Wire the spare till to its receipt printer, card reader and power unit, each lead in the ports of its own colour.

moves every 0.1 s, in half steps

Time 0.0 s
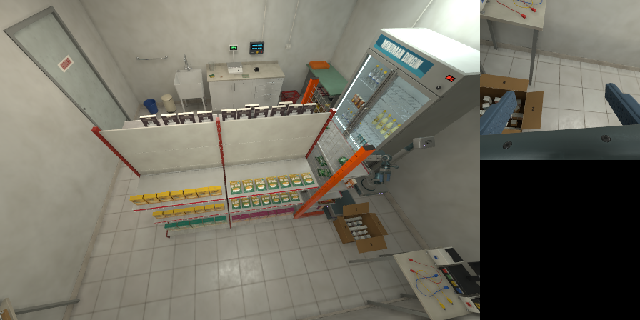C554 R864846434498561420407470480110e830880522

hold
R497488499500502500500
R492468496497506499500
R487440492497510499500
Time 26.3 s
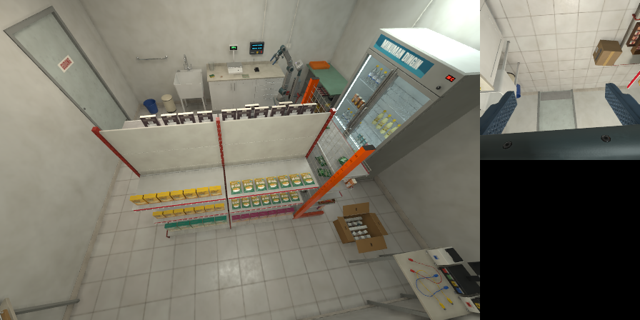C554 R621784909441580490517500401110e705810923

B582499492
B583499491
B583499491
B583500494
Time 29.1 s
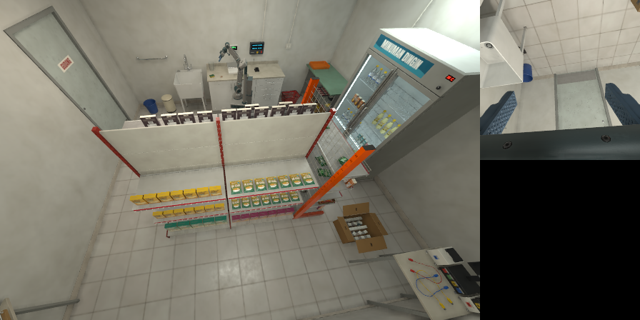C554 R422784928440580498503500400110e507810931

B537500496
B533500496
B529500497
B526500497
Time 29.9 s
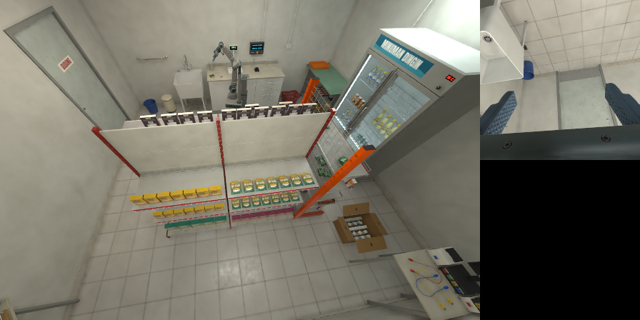C554 R401784932440580499502500400110e486810934

B508500499
hold
B503500500
B505500502
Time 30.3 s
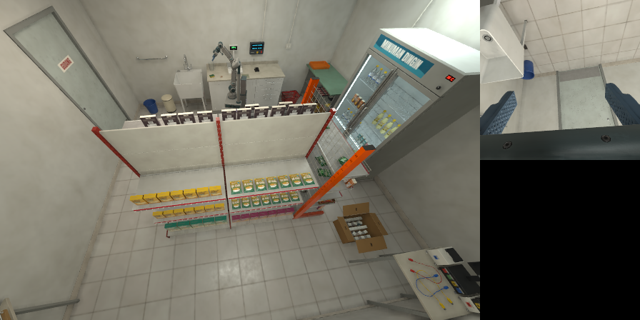C554 R398784932440580499502500400110e483810934

B510500505
B515500507
B521500510
B526500512
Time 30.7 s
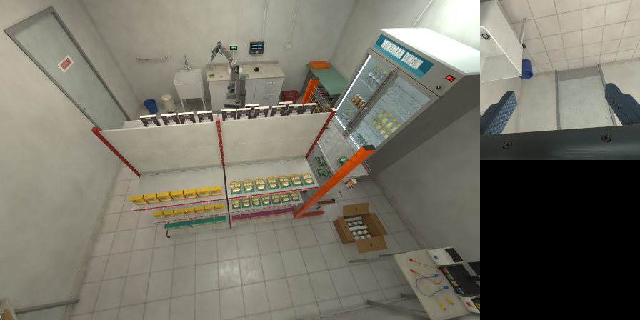C554 R393784932440580498503500400110e478810935

B530500514
B534500516
B539500517
B543501520
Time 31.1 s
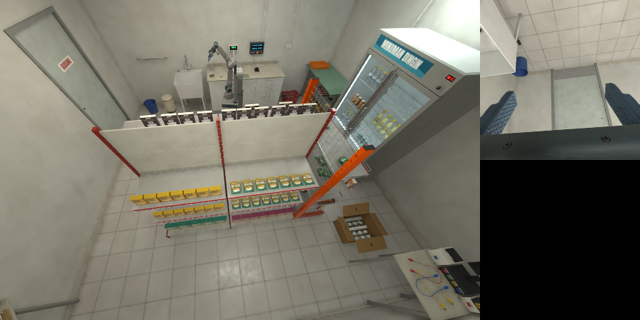C554 R380784929440580496507500400110e464810936

B548501521
B551501523
B555501522
B559501525
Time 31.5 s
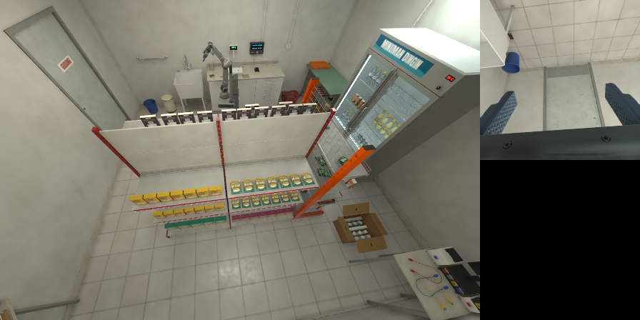C554 R360784925440580492513500401110e444810936

B563502527
B566502528
B568502529
B571502529
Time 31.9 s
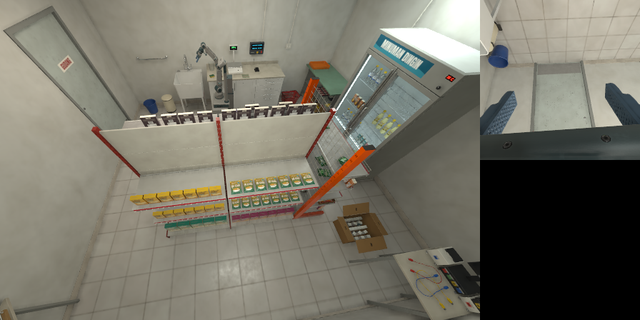C554 R334784917441580487521500402110e417810935

B573502531
B575502532
R499500498 B577502532
B579503534
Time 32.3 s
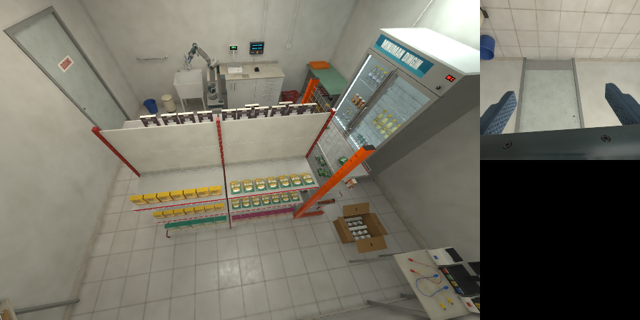C554 R306784906442580482529500404110e387810931

B581503535
B581503534
B582503532
B582503534
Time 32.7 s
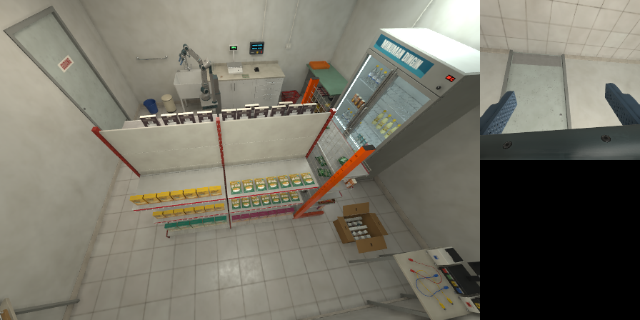C554 R277784890444580477538500408110e355810923

B582503534
B582503534
B581503533
B580503533
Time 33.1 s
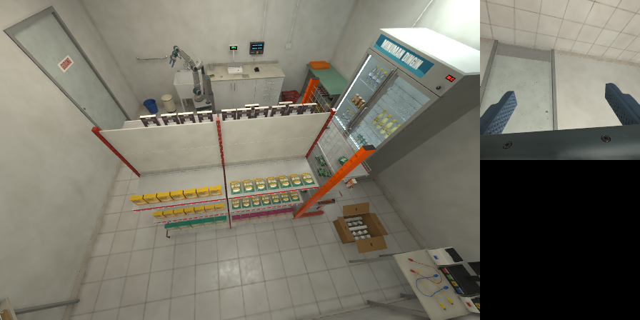C554 R248784872447580471547500412110e323810913

B579502532
B578502532
B576502532
B574503533
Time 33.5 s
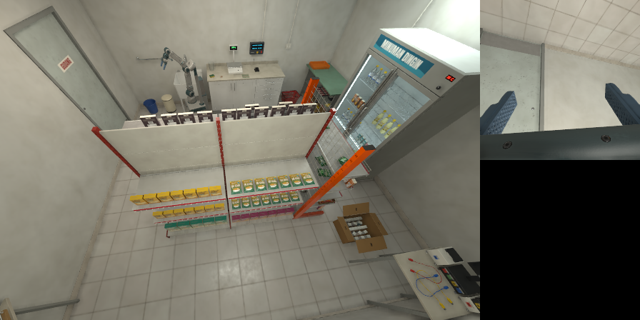C554 R223784853450580467555500417110e294810900

B572502531
B570502528
B567502526
B563502527
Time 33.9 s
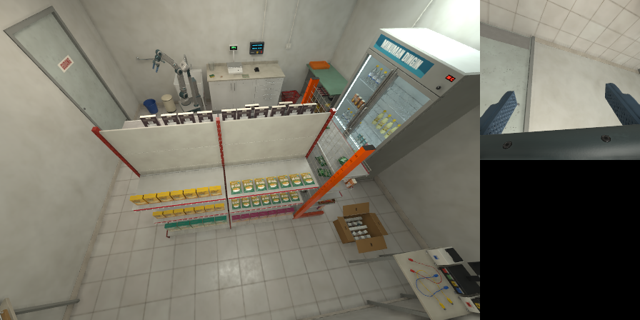C554 R202784833453580463562500421110e268810886

B560502525
B556502523
B553501522
B549501519
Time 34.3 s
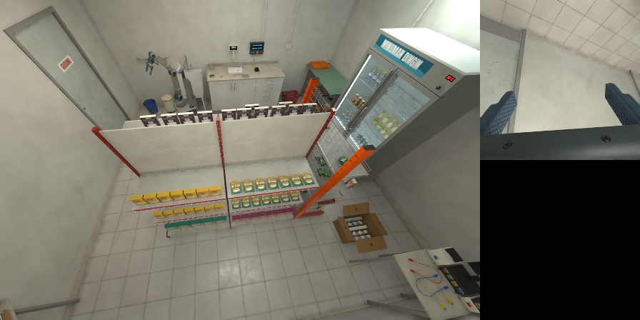C554 R186784815456580459567500426110e249810873

B545501518
B540501518
R501500502 B536501515
B532501512
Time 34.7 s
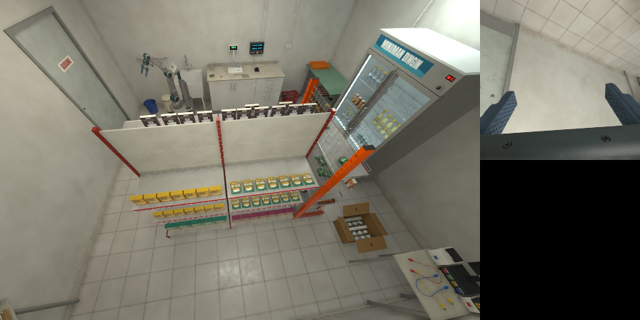C554 R175784802458580457571500429110e235810863

B527501510
B522501508
B517500507
B513500505
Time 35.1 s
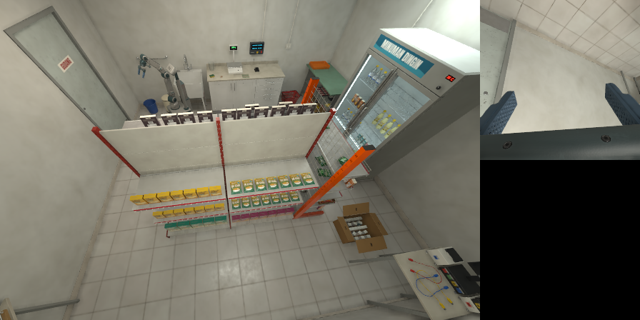C554 R169784795459580456573500431110e227810857

B507500504
hold
hold
hold
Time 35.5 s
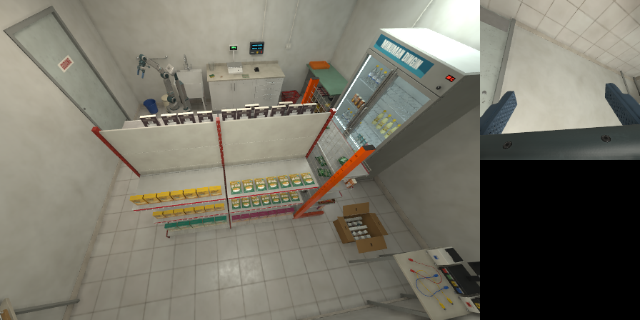C554 R168784794459580456573500431110e226810856

hold
hold
hold
hold
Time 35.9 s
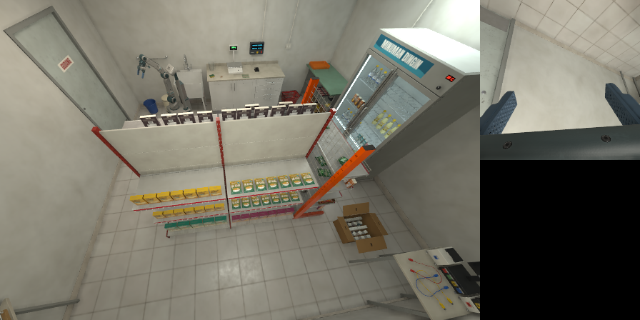C554 R168784793459580456573500432110e226810856

hold
B501500500
B504500501
B507500502
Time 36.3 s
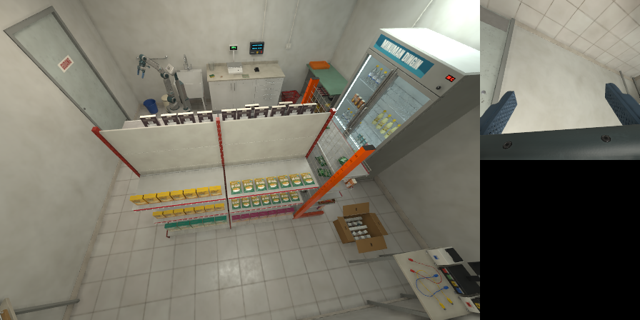C554 R168784793459580456573500432110e226810856

B511500503
B515500504
B519500505
B523500506
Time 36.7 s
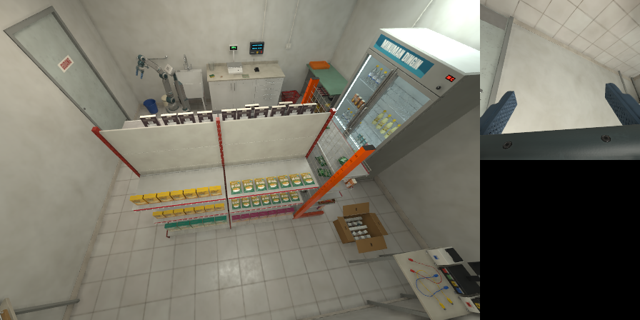C554 R165784789460580455574500433110e221810852

B526500507
B530500508
B533500510
B536500511
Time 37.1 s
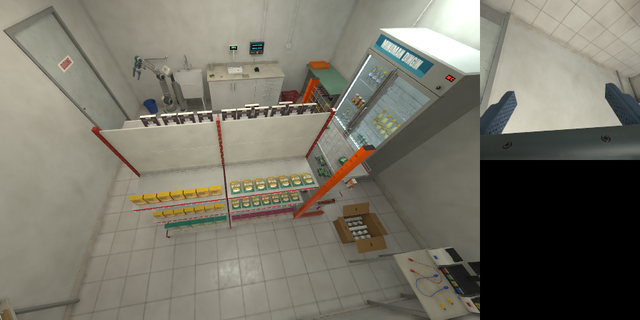C554 R157784780461580454576500435110e213810844

B539500513
B543500513
B546501515
B549501516
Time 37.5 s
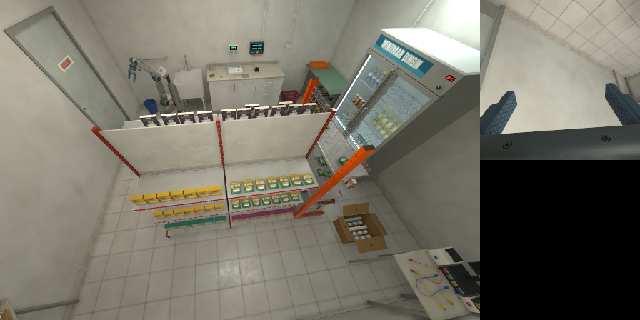C554 R147784766462580453578500437110e200810833

B552501517
B556501516
B558501518
B561501519
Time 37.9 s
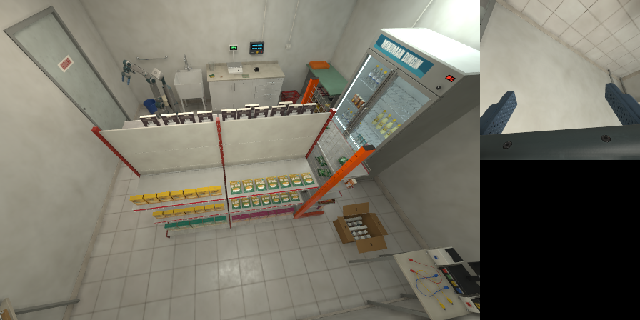C554 R135784748465580451581500441110e185810817

B563501520
B565501521
B567501522
B570502522
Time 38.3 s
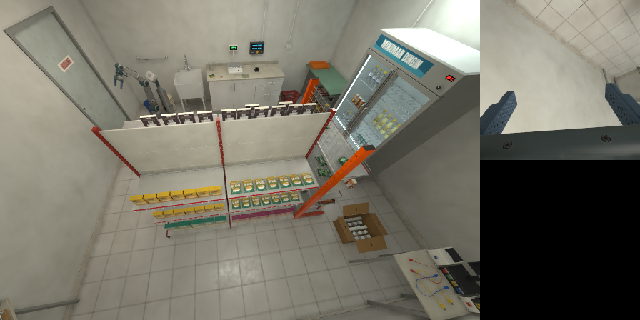C554 R122784725467580449584500446110e167810797

B572502524
B574502524
B575502522
B577502523
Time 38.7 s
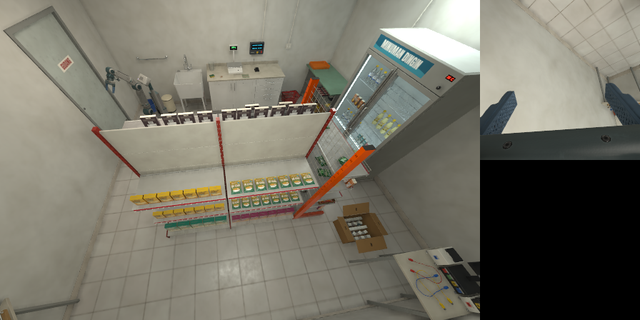C554 R108784699471580447588500452110e149810774

B578502524
B580502524
B581502525
B582502526
